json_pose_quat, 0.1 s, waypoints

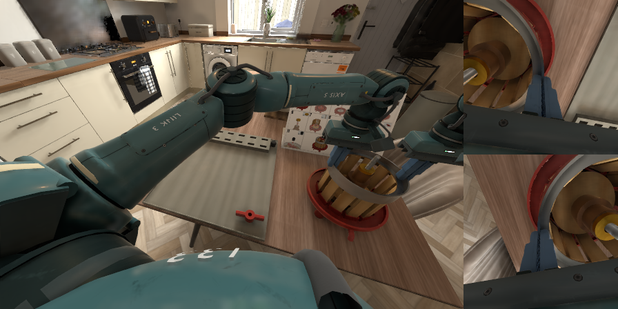R 544 -267 183, 0 0 -100, -17 98 0, 2. L 515 -94 183, -1 0 -100, -17 99 0, 2. Base. Head 26 43. Camera 104 36 506, 66 32 -68, 43 -90 0
{"right": {"position": [0.544, -0.267, 0.183], "rotation": [0.002, -0.087, 0.996, -0.002], "gripper": 0.002}, "left": {"position": [0.515, -0.094, 0.183], "rotation": [0.004, 0.085, -0.996, 0.000], "gripper": 0.002}, "base": [0.000, 0.000, 0.000], "head": [0.449, 0.751]}

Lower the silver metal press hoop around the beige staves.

{"right": {"position": [0.544, -0.267, 0.181], "rotation": [0.003, -0.081, 0.997, -0.002], "gripper": 0.020}, "left": {"rotation": [0.000, 0.081, -0.997, 0.000], "gripper": 0.020}, "base": [0.001, 0.001, 0.000], "head": [0.447, 0.750]}
